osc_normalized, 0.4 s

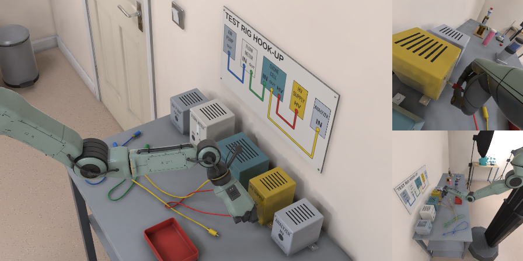R 682 -434 40, 26 9 -96, -7 -99 -11, 0, tips 24 44 127, 24 71 130, 8 54 76, -13 52 68. Base. Camera -99 -1202 1366, 45 59 -67, 80 -60 1

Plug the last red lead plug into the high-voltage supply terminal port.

[0.084, 0.003, 0.000, 0.000, 0.000, 0.000, 1.00, 0.000, 0.000, 0.000, 0.000, 0.000, 0.000, 0.000, 0.000, 0.000, 0.000, 0.000, 0.000, 0.000, 0.000, 0.000]
